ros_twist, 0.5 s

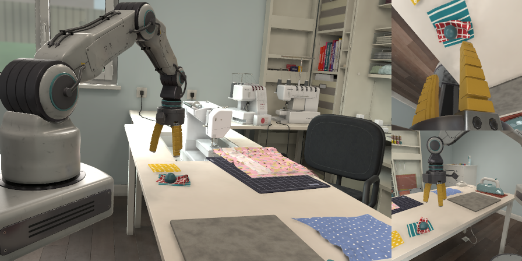R 586 79 125, 1 0 -100, 48 -88 0, 81. Camera -347 -562 412, 85 50 -18, 51 -86 6

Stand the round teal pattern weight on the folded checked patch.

twist: {linear: {x: -0.014, y: -0.007, z: 0.019}, angular: {x: 0.00, y: -0.01, z: -0.01}}
gripper: {position: 0.080}
